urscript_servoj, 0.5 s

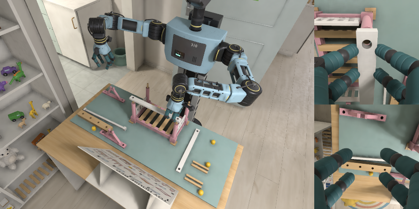R joints 100 74 -77 107 99 -110 -64, 423 -355 319, 0 0 -100, -15 99 0, 34, tips 19 -25 131, 19 25 131, -19 25 131, -19 -25 131. L joints 86 35 -80 100 89 -97 -116, 469 105 219, 0 -3 -100, 100 0 0, 17, tips 19 17 130, 19 -17 130, -19 -16 130, -19 17 130. Torso joints 699. Base. Camera 1044 308 961, -60 -31 -74, -50 86 5
servoj([1.7413, 1.2916, -1.3485, 1.8609, 1.7297, -1.9232, -1.1159]) # right
rq_move(178) # right
set_thumb([0.019, -0.025, 0.131]) # right
set_index([0.019, 0.025, 0.131]) # right
set_middle([-0.019, 0.025, 0.131]) # right
set_ring([-0.019, -0.025, 0.131]) # right
servoj([1.5067, 0.6188, -1.3934, 1.7440, 1.5572, -1.6848, -2.0226]) # left
rq_move(216) # left
set_thumb([0.019, 0.017, 0.130]) # left
set_index([0.019, -0.017, 0.130]) # left
set_middle([-0.019, -0.016, 0.130]) # left
set_ring([-0.019, 0.017, 0.130]) # left
set_torso([0.699])
set_base([0.000, 0.000, 0.0000])

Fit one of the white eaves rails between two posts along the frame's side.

set_thumb([0.019, -0.026, 0.132]) # right
set_middle([-0.019, 0.025, 0.132]) # right
set_ring([-0.019, -0.025, 0.132]) # right
servoj([1.4903, 0.6243, -1.4012, 1.7502, 1.5413, -1.6678, -2.0234]) # left
rq_move(250) # left
set_thumb([0.019, -0.007, 0.118]) # left
set_index([0.019, 0.021, 0.107]) # left
set_middle([-0.019, 0.020, 0.108]) # left
set_ring([-0.019, -0.019, 0.108]) # left
set_base([0.000, 0.000, 0.0002])
